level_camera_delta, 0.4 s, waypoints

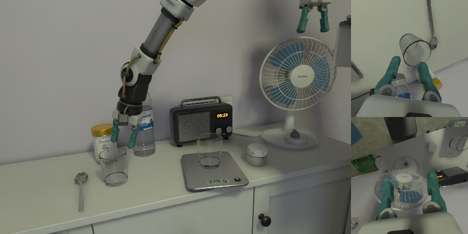R 412 -55 717, 0 100 0, -96 0 -28, 72. L -163 227 613, -30 95 8, -92 -31 23, 38. Camera 360, -1 26 96, 100 5 0

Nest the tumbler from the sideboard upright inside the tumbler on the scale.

R500500500500500500500 L501563495
